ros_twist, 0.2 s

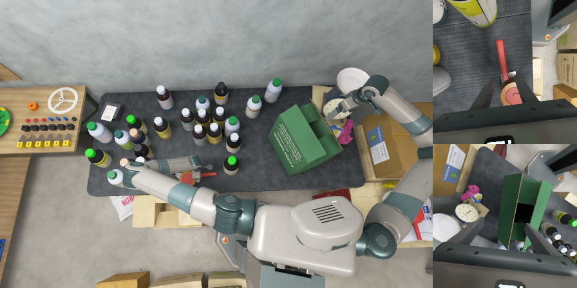R 632 -219 1263, 6 3 -100, -54 84 0, 116. L 313 449 830, -1 0 -100, -97 -22 1, 56. Base. Camera 39 260 2279, 32 7 -95, 18 -98 -2

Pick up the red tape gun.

right_twist: {linear: {x: 0.000, y: 0.000, z: 0.000}, angular: {x: 0.00, y: 0.00, z: 0.00}}
right_gripper: {position: 0.116}
left_twist: {linear: {x: 0.003, y: 0.000, z: -0.125}, angular: {x: 0.00, y: 0.00, z: 0.00}}
left_gripper: {position: 0.056}
cmd_vel: {linear: {x: 0.000, y: 0.000}, angular: {z: 0.00}}
